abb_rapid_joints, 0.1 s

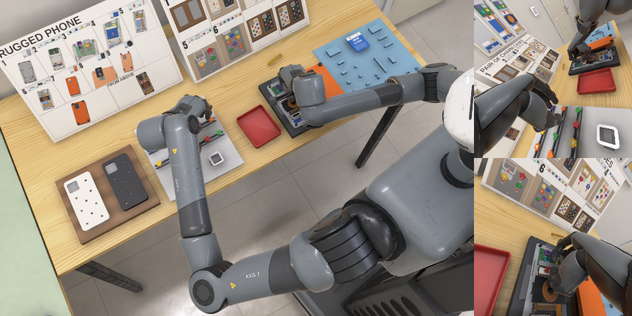R joints 31 28 -59 110 2 -102 92, 519 -60 25, 2 -2 -100, 89 -46 3, 0, tips 17 35 107, 25 57 107, 6 44 69, -13 41 62. L joints 19 50 -12 108 84 -70 -31, 560 211 104, 4 -18 -98, -49 86 -17, 21, tips 17 -28 123, 25 -66 125, 6 -65 125, -14 -66 121. Torso joints 630. Base. Camera 62 438 1147, 32 -21 -93, -61 -79 -3
T_ROB_R: MoveAbsJ [31.3,27.9,-59.4,109.7,2.3,-101.8,92.2], vmax, fine, tool0;
T_ROB_R: g_MoveTo 0.0;
T_ROB_R: Set_thumb [16.9,35.0,106.7];
T_ROB_R: Set_index [24.9,56.7,107.4];
T_ROB_R: Set_middle [5.6,43.6,69.3];
T_ROB_R: Set_ring [-13.3,41.3,61.5];
T_ROB_L: MoveAbsJ [18.8,50.4,-12.0,108.3,83.6,-70.0,-31.2], vmax, fine, tool0;
T_ROB_L: g_MoveTo 20.6;
T_ROB_L: Set_thumb [17.0,-28.3,123.2];
T_ROB_L: Set_index [25.2,-65.7,124.7];
T_ROB_L: Set_middle [5.6,-65.1,124.7];
T_ROB_L: Set_ring [-14.3,-66.1,121.1];
Set_torso [629.7];
Set_base [0.0,0.0,0.0];

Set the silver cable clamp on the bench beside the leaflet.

T_ROB_R: MoveAbsJ [31.5,30.4,-59.6,111.5,4.4,-98.7,89.4], vmax, fine, tool0;
T_ROB_R: g_MoveTo 2.1;
T_ROB_R: Set_thumb [16.9,32.6,107.1];
T_ROB_R: Set_index [24.8,60.0,107.7];
T_ROB_R: Set_middle [5.6,43.6,69.7];
T_ROB_R: Set_ring [-13.2,41.3,61.4];
T_ROB_L: g_MoveTo 20.8;
T_ROB_L: Set_thumb [16.9,-28.8,123.3];
T_ROB_L: Set_index [24.9,-65.9,124.8];
T_ROB_L: Set_middle [5.6,-65.0,124.5];
T_ROB_L: Set_ring [-14.6,-66.1,121.2];
